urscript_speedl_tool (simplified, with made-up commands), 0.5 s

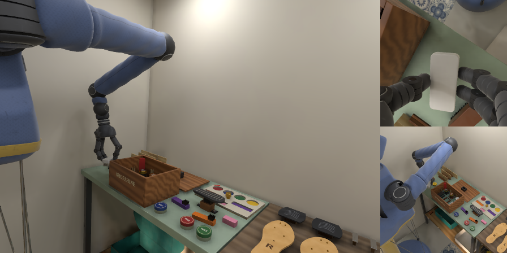R -407 316 1044, 22 97 -5, -95 22 20, 37, tips 0 -30 176, 15 29 178, -15 30 178. Base. Camera 421, 1 11 99, 100 -7 0

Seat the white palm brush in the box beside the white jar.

speedl(in_tool([0.093, -0.214, -0.105, 0.07, 0.11, 0.29]), a=5)
rq_move(218)
set_thumb([0.000, 0.000, 0.000])
set_index([0.000, 0.000, 0.000])
set_middle([0.000, 0.000, 0.000])
set_base([0.000, 0.000, 0.000])
